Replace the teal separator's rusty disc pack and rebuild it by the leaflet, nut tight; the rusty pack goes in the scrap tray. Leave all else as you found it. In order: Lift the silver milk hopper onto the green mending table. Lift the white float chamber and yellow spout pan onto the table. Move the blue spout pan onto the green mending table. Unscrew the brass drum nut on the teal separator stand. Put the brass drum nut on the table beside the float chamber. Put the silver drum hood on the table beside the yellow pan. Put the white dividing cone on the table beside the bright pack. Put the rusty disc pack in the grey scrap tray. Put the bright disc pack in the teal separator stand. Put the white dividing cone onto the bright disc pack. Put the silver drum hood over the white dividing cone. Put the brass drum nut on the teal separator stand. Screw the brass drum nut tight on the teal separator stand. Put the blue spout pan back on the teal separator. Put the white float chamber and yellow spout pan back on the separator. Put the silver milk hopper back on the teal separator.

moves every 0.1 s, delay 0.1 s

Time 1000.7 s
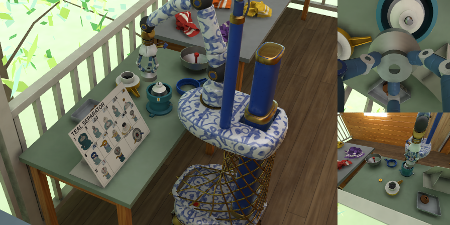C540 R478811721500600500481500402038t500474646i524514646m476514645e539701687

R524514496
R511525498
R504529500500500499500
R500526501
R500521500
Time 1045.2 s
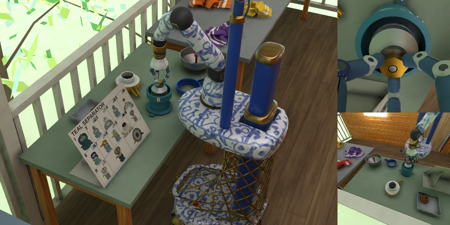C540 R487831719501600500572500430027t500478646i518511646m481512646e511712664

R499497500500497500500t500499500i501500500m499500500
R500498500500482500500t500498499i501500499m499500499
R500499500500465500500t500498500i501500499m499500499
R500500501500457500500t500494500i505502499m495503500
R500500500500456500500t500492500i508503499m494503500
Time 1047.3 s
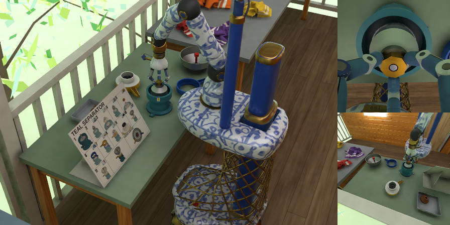C540 R487830719500600500586500551032t500475647i520512647m480512648e520706675

Rt500517493i483490491m518490490
Rt500530484i468482477m533481476
Rt500530484i468482476m534481476
hold
R501499501500502500500
R501499501500511500500t500531482i465479472m536480472
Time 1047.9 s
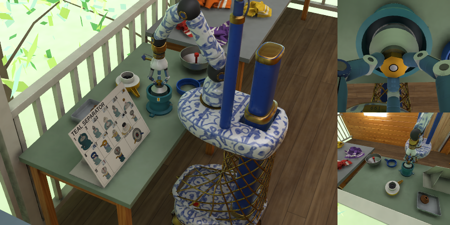C540 R487831719500600500586500551027t500478646i519511646m481510646e519707675

R501499501500522500500t500534479i462478467m539478467
R500499501500527500500t500537476i459476462m542477462
R500499501500529500500
R500499501500529500500
R501499501500529500500
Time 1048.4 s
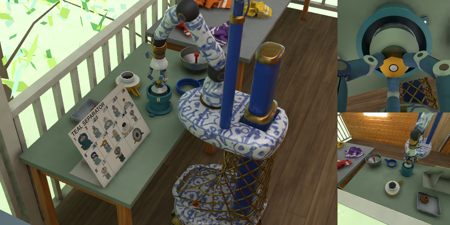C540 R487831719500600500599500511027t500478646i518511646m481510646e517708672

R501499501500529500500e493505489
R501499501500529500500
R501498501500529500500
R501499501500527500500
R501499501500517500500
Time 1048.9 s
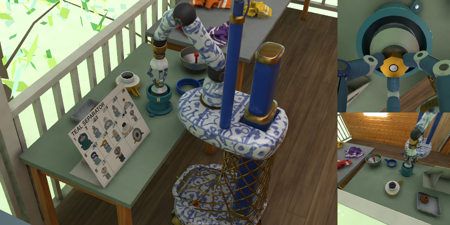C540 R487831719500600500592500461027t500478646i518510646m481510646e514710667

R501498501500507500500
hold
hold
R501499502500513500500
R501499502500523500500
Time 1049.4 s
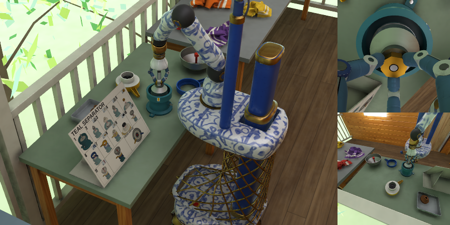C540 R487831719500600500587500450027t500478646i519510646m482510646e513711666

R501498501500518500500
R501498501500508500500
hold
hold
R501498502499513500500
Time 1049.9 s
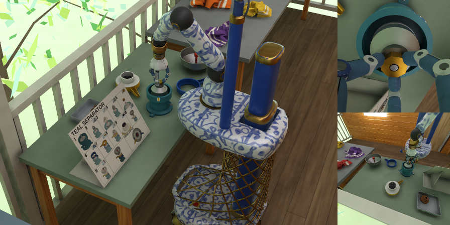C540 R487831719500600500574500433027t500478646i520509646m483511646e512712664

R501498502499524500500
R501498502500519500500i457478461m539475463
hold
Rt500535477i456482462m538470462
hold
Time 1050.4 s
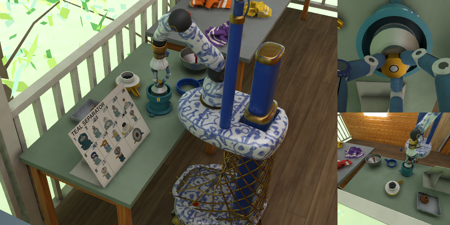C540 R487831720500600500557500418026t500479646i520507646m484515646e510713662

Rt500528484i464485474m531475474
Rt500510496i486494494m512490494
R500497500t500499500i501500500m501500500
Rt500499500i501500500m500501500
Rt500498499i501500499m499500499
Rt500498499i501501499m499500499
R501497500t500495500i504504500m495502500
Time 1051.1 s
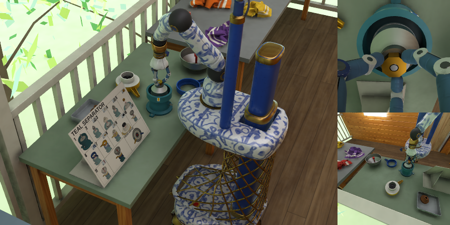C540 R487830720500600500557500418032t500476646i522508646m481516647e510713662

R501489500t500489501i510509500m488503500e502500492
R501479500500498500500t500484501i513511501m483505500e506499486
R504472503500491500500t500481501i515512501m483506500e515493492
R509469508500485500500t500481500i515511500m483508500
R517473516500482499500t500481500i516510500m484508500
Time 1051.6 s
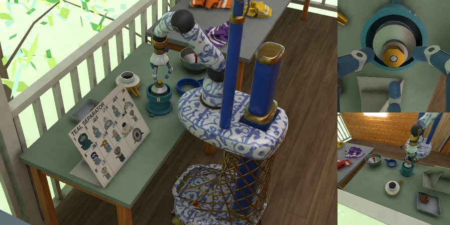C540 R488821721500600500564501423068t500457647i536520647m464522647e517710659

R523480522500481499500t500482500i516510500m483509500
R527490526500481500500t500482500i517510500m484509500
R529497527500481500500t500482500i516510500m484509500
R529503528500481500500t500483500i516510499m484509499e511493529
R528508528501481500500t500486499i513507499m487507499e507496529
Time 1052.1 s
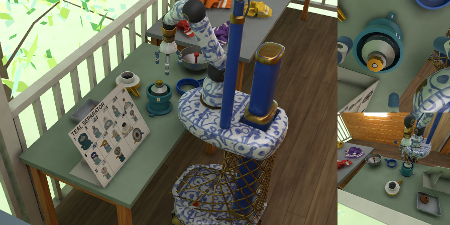C540 R501813733500600500586500450125t500428647i561535647m439535647e526704672

R527512527501481500500e500500527
R526515526501481499500t500497500e494504526
R525518525501481499500e490506527
R524521524501482500500
R522525522501482500500
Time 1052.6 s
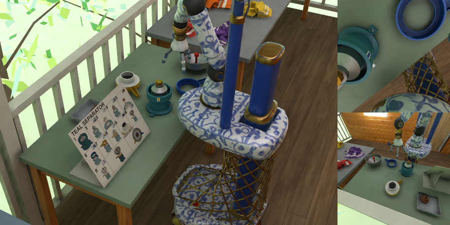C540 R516822747500600499599500483142t500417647i572541646m429541646e523706687

R521528521501481500500
R518530519501481500500
R515532516501481500500
R511533511501481500500
R508532508501483500500
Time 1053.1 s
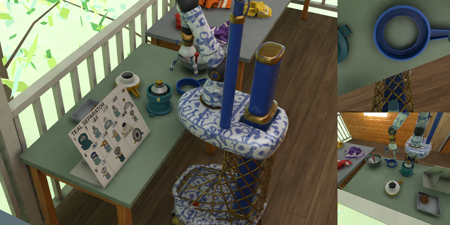C540 R526838756501600499598500518142t500418647i572541646m429541646e518713705

R505526505501487500500
R502518502501491500500
R501508500
hold
R500500500
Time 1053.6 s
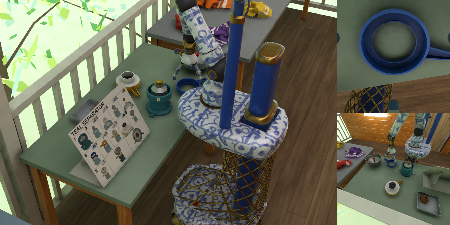C540 R527848758501600500594500535142t500418647i571541646m429541646e518717712

hold
R500501500
R501509500
R502519500
R502527501
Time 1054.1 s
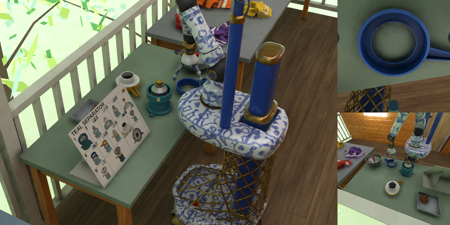C540 R528851758500600500594500534142t500418647i571541646m429541646e518719716

R501530501
R501527501
R501522500
R500516500501499500500
R500512500
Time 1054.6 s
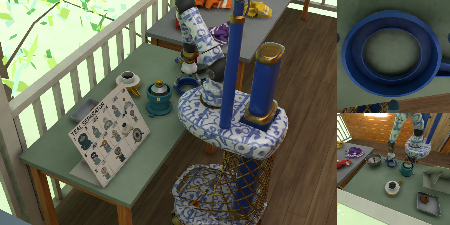C540 R528865758500600500594500534142t500418647i571541646m429541646e518727726

R500507500
hold
hold
hold
R499499499t500506500i494497500m506497500
R498499499t500512500i489495500m510494500
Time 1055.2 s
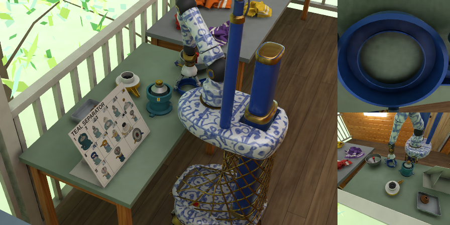C540 R528868758500600500594500535142t500418647i571541646m429541646e519728728

R498500499t500511500i489494500m511494500
Rt500509500i491495500m509495500
Rt500501501i495497502m506497502
Rt500511503i482489504m518489504
Rt500521504i470482503m530482503
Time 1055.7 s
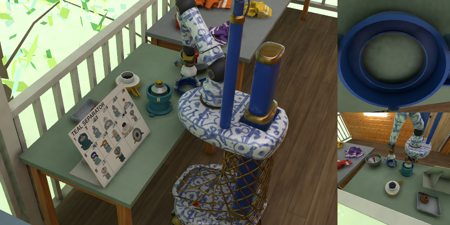C540 R527868757500600500594500535130t500426647i563536647m437536646e519728728

R500498500t500524504i467481502m533481502
R500489499
R499476499t500524503
R497462497
R493453493
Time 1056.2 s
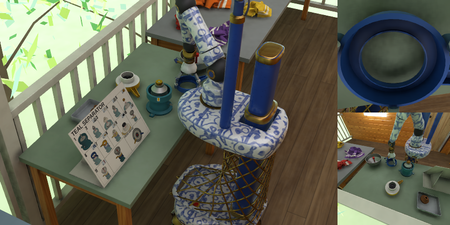C540 R527858757500600501594500535128t500427648i562536647m438536647e518722719

R488449487499501500500
R483450482
R479454478499500500500
R474458474
R470463471499500500500
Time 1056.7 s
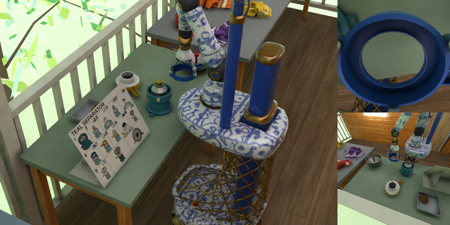C540 R517833748500600501594500535128t500427648i562536647m438536647e522708694

R467468468
R465473466
R464478464
R462485463499500500500
R462491463
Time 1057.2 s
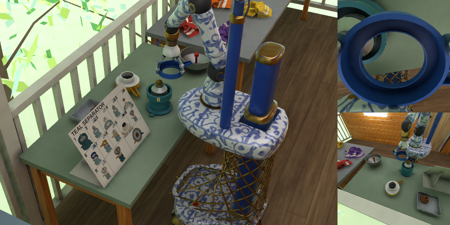C540 R498819730500600501594500535128t500427648i562536647m438536647e532702678

R467502468i468480501m531480501
R475512476499500500500
R485522487
R494528496
R499527500
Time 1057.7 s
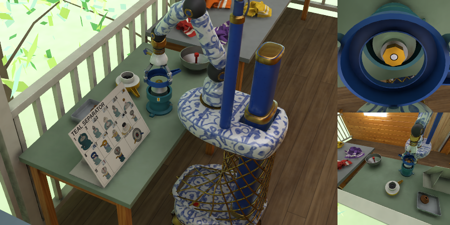C540 R487827719501600500594499535128t500427648i562536647m438535647e522705675

R500521501
R501512501
hold
hold
hold
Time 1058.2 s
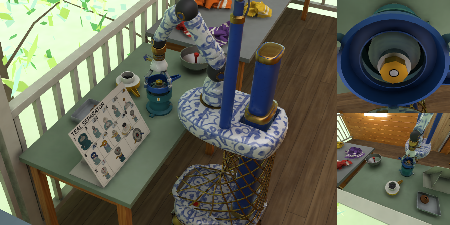C540 R487833719500600500594500535128t500427648i562536647m438535647e517708676

hold
R500505500
R501509500
R501511501
R500511501501500500500
R500510500
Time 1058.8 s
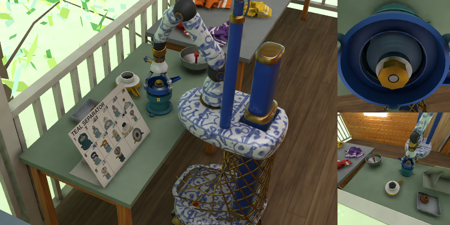C540 R487837719500600500594500535128t500427648i562536647m438535647e514709677

R500508500
R500505500
hold
hold
R500500500t500512502i484489502m516490502
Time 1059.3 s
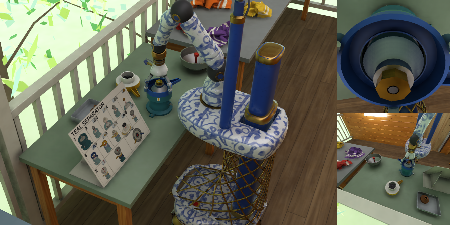C540 R487840719500600501594499535130t500426647i563536647m437536647e512710678

Rt500501500i500500501m500500501
Rt500499500i501500500m499500500
Rt500499500i501501500m499501500
R500499500t500498500i501500500m499500500
R500497500t500498500i502501500m498501500
R500489500t500493500i507504500m493504500
R501479500t500495500i506503500
R501469499
